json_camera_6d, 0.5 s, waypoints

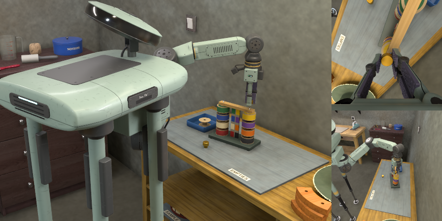R 354 -41 1837, 0 93 37, 32 -35 88, 25. Base. Camera 866, 0 -93 -37
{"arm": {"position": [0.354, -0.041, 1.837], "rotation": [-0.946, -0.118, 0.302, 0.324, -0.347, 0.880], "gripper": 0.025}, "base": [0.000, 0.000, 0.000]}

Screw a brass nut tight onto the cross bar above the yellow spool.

{"arm": {"position": [0.358, -0.042, 1.849], "rotation": [-0.970, -0.090, 0.225, 0.243, -0.364, 0.899], "gripper": 0.020}, "base": [0.000, 0.000, 0.000]}
